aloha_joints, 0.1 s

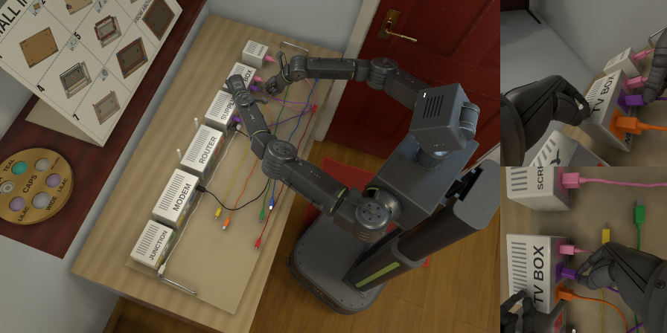R joints 60 28 -68 68 61 -54 147, 675 -103 52, 50 76 -42, 8 -52 -85, 0, tips 11 33 104, 16 47 106, 6 36 57, -8 33 52, -18 33 47. L joints 81 3 -116 40 23 -3 84, 741 -35 88, 40 -26 -88, -74 47 -48, 0, tips 14 -38 99, 13 -51 106, 5 -36 62, -8 -34 56, -18 -33 50. Torso joints 728. Base. Camera 126 672 1397, 25 -33 -91, -76 -64 3
[1.414, 0.057, -2.032, 0.701, 0.393, -0.050, 1.473, 0.00, 0.014, -0.038, 0.099, 0.013, -0.051, 0.106, 0.005, -0.036, 0.062, -0.008, -0.034, 0.056, -0.018, -0.033, 0.050, 1.047, 0.487, -1.189, 1.195, 1.063, -0.946, 2.564, 0.00, 0.011, 0.033, 0.104, 0.016, 0.047, 0.106, 0.006, 0.036, 0.057, -0.008, 0.033, 0.052, -0.018, 0.033, 0.047, 0.728, 0.000, 0.000, 0.000]

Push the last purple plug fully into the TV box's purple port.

[1.383, 0.019, -2.061, 0.623, 0.404, -0.010, 1.478, 0.45, 0.016, 0.005, 0.104, 0.013, -0.052, 0.106, 0.005, -0.036, 0.062, -0.008, -0.034, 0.056, -0.017, -0.033, 0.050, 1.063, 0.449, -1.184, 1.128, 1.078, -0.937, 2.530, 0.00, 0.014, 0.049, 0.098, 0.016, 0.029, 0.099, 0.006, 0.036, 0.055, -0.008, 0.033, 0.051, -0.017, 0.034, 0.045, 0.727, 0.000, 0.000, 0.001]
